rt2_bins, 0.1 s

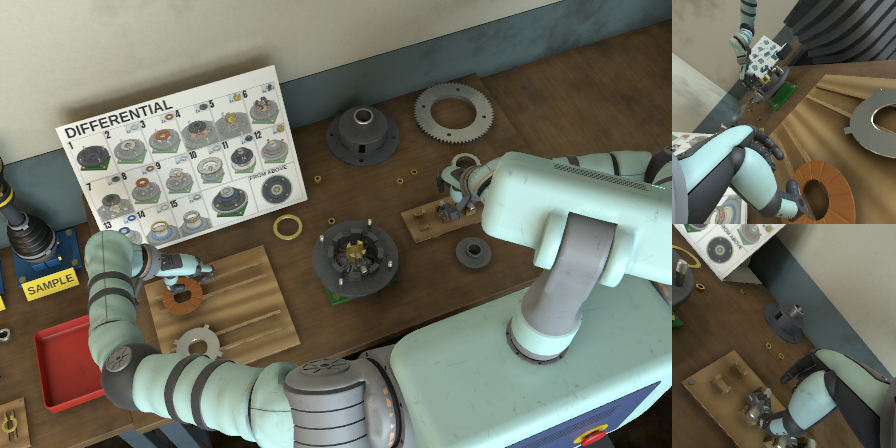R 454 -171 66, 0 -1 -100, 100 5 0, 28, tips 13 11 104, 13 67 105, 6 36 62. L 475 365 40, 0 -9 -100, 0 100 -9, 18, tips 14 -18 91, 14 -61 92, 5 -36 62. Base. Camera -156 301 1180, 49 -18 -85, -37 -93 -1

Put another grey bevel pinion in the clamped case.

0 128 128 124 128 128 128 153 128 125 128 128 131 128 128 128 128 128 128 128 128 128 128 197 128 128 128 128 128 128 128 128 128 128 128 128
